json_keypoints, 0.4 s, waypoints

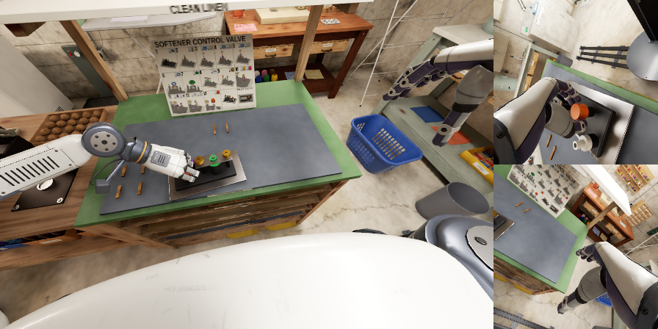R 289 -345 1195, 0 0 -100, 100 0 0, 96, tips 15 -12 123, 21 106 124, 4 106 125, -13 107 122, -28 104 102. L 417 133 925, 30 -15 -94, 46 89 1, 37, tips 16 -21 124, 24 -73 125, 6 -73 125, -9 -40 65, -21 -39 59. Base. Head -11 57. Camera 118 -13 1389, 54 -10 -84, -19 -98 0
{"right": {"points": [289.2, -345.5, 1315.2, 231.3, -345.4, 1195.1, 347.3, -345.4, 1195.2], "thumb": [15.0, -12.0, 123.1], "index": [21.1, 105.6, 124.2], "middle": [4.0, 106.3, 125.3], "ring": [-12.5, 106.7, 121.6], "little": [-28.1, 104.4, 102.2]}, "left": {"points": [381.0, 150.8, 1038.3, 429.8, 158.7, 925.3, 403.6, 108.0, 924.8], "thumb": [15.6, -20.8, 124.3], "index": [24.1, -72.6, 125.3], "middle": [6.1, -73.0, 125.3], "ring": [-9.5, -40.4, 65.1], "little": [-21.3, -39.2, 58.8]}, "base": [0.0, 0.0, 0.000], "head": [-0.192, 0.994]}

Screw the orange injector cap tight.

{"right": {"points": [289.9, -346.0, 1315.1, 231.9, -346.0, 1195.1, 347.9, -346.0, 1195.1]}, "left": {"points": [379.0, 147.1, 1038.3, 427.4, 158.8, 925.6, 406.5, 106.0, 925.4], "thumb": [15.6, -21.0, 124.3], "index": [24.2, -73.2, 125.4], "middle": [6.0, -73.0, 125.3], "ring": [-9.4, -40.2, 65.6], "little": [-21.3, -39.3, 59.5]}, "base": [0.0, -0.4, 0.000], "head": [-0.190, 0.994]}
